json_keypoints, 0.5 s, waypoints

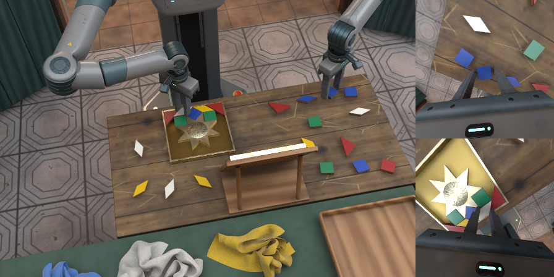R 422 -96 30, 0 0 -100, -71 -70 0, 28. L 442 422 22, 0 0 -100, 56 -83 0, 57. Base. Camera 1609 -151 1471, -59 7 -81, 18 98 -5
{"right": {"points": [421.3, -95.9, 150.3, 438.6, -79.0, 30.3, 404.5, -112.6, 30.2]}, "left": {"points": [442.1, 421.6, 141.9, 463.5, 389.8, 21.9, 420.5, 453.5, 22.0]}, "base": [0.0, 0.0, 0.000]}

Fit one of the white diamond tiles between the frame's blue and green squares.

{"right": {"points": [421.2, -96.1, 150.2, 444.7, -73.1, 30.4, 398.5, -118.6, 30.1]}, "left": {"points": [441.3, 421.8, 141.7, 457.2, 398.2, 21.7, 425.4, 445.3, 21.7]}}
